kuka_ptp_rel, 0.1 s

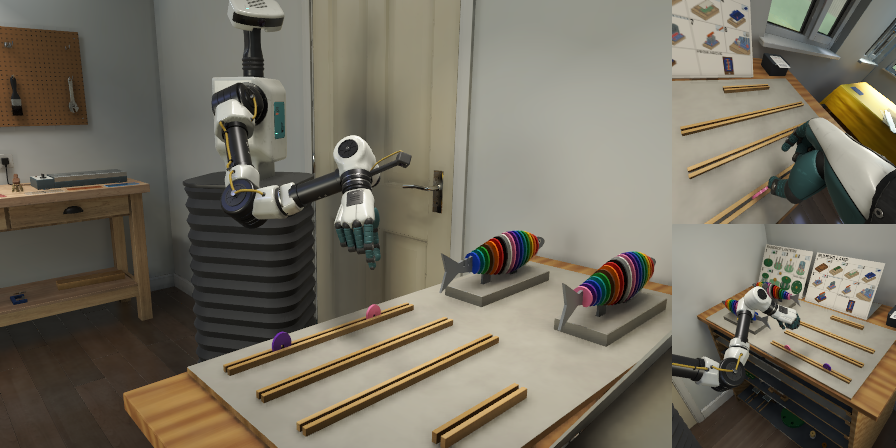R joints 21 39 90 1 -95 84, 473 -568 153, 23 -1 -97, 3 -100 2, 27, tips 15 18 124, 15 75 125, 7 43 75, -10 40 66, -22 39 59. Torso joints 414. Base. Camera 653 -1526 439, -25 94 -22, 97 26 -1

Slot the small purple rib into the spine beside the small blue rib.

PTP_REL {A1 -2.31, A2 3.44, A3 -0.88, A4 2.75, A5 -0.74, A6 5.88}
GRIP(27.0)
